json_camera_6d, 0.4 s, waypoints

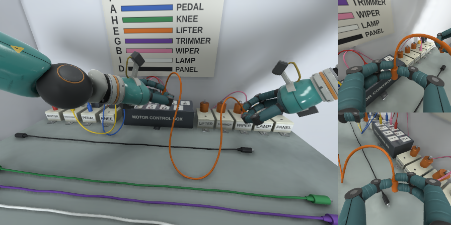R 202 6 374, -58 35 73, 57 -46 68, 6, tips 0 -13 129, 12 8 131, -12 12 131. L -9 -55 395, 67 -6 74, 68 47 -57, 6, tips 0 12 129, 12 -10 129, -12 -12 131. Base. Head -7 25. Camera 1064, 0 -91 -42
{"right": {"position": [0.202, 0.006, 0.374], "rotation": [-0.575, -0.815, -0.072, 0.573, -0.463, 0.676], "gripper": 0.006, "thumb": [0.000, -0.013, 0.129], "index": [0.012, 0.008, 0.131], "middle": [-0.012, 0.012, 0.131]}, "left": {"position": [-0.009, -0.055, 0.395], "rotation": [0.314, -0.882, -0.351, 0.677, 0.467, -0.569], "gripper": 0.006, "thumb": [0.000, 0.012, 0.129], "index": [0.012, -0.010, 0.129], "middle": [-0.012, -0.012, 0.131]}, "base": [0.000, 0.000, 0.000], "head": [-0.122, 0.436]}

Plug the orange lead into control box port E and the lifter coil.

{"right": {"position": [0.160, -0.019, 0.431], "rotation": [-0.205, -0.955, -0.215, 0.847, -0.283, 0.451], "gripper": 0.000, "thumb": [0.000, 0.003, 0.118], "index": [0.012, -0.007, 0.122], "middle": [-0.012, -0.002, 0.122]}, "left": {"position": [0.038, -0.076, 0.470], "rotation": [0.135, -0.943, -0.306, 0.888, 0.252, -0.384], "gripper": 0.000, "thumb": [0.000, -0.003, 0.118], "index": [0.012, 0.002, 0.122], "middle": [-0.012, 0.003, 0.123]}, "base": [0.000, 0.000, 0.000], "head": [-0.120, 0.436]}
